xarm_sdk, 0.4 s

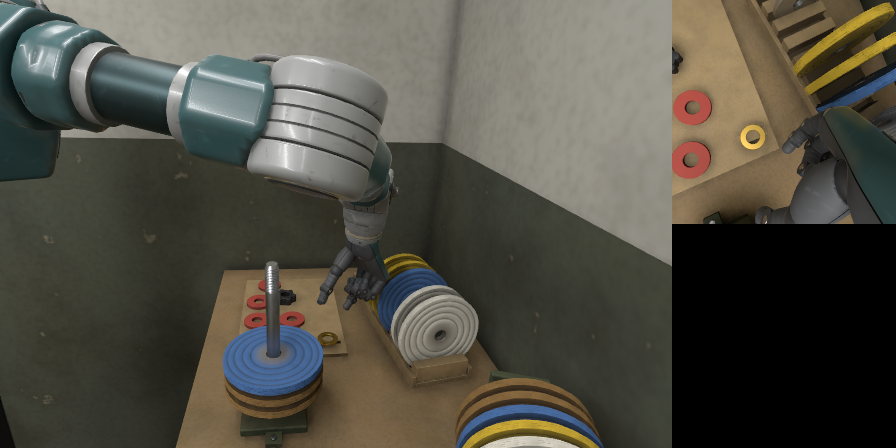R 481 -152 129, -53 3 -85, 83 24 -51, 39, tips 15 9 124, 15 84 126, 7 44 74, -10 40 66, -22 39 60. Base. Camera 135 -718 527, 48 80 -36, 86 -50 4
arm.set_servo_cartesian([481.4, -152.0, 128.6, -149.0, -8.7, 100.8])
arm.set_gripper_position(348)
arm.move_thumb(15.4, 9.5, 124.4)
arm.move_index(15.0, 83.8, 125.6)
arm.move_middle(6.6, 43.7, 73.9)
arm.move_ring(-10.3, 40.2, 65.9)
arm.move_little(-21.6, 38.8, 59.7)
base.move(0.0, 0.0, 0.0)

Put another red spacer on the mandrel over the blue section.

arm.set_servo_cartesian([469.6, -62.6, 98.4, -168.9, -6.1, 142.0])
arm.set_gripper_position(351)
arm.move_thumb(15.3, 9.6, 124.4)
arm.move_index(14.8, 84.4, 125.6)
arm.move_middle(6.6, 43.8, 73.6)
arm.move_ring(-10.4, 40.2, 65.8)
arm.move_little(-21.4, 38.6, 59.9)
